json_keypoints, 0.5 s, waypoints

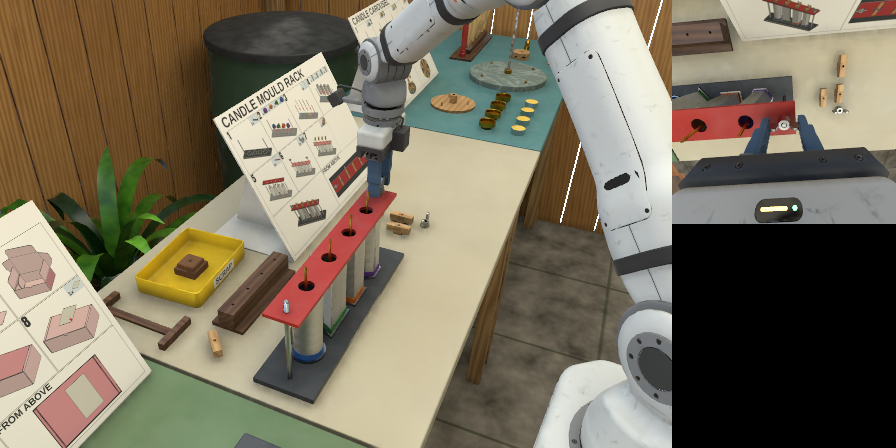R 552 -326 163, -1 1 -100, 11 -99 -1, 39. Base. Camera 150 509 686, 42 -72 -55, -86 -51 1
{"arm": {"points": [552.4, -326.6, 282.9, 548.4, -296.7, 163.1, 554.9, -355.3, 162.7]}, "base": [0.0, 0.0, 0.000]}

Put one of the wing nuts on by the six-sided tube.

{"arm": {"points": [552.5, -326.4, 282.8, 547.7, -289.3, 162.9, 555.8, -362.7, 162.6]}, "base": [-0.1, 0.0, 0.000]}
